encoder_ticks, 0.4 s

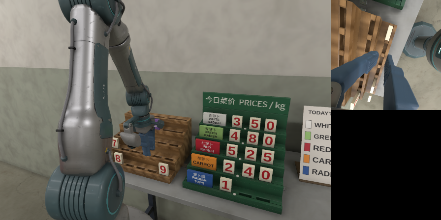R joints -15 16 130 -4 31 -71, 427 97 126, 6 -2 -100, -100 1 -6, 20. Torso joints 138. Base. Camera -222 -318 593, 84 42 -35, 42 -90 -6
1876,2231,3526,2001,2398,1243,20,138,0,0,2048

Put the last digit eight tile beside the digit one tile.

1708,2287,3438,2006,2432,1406,20,138,0,0,2048
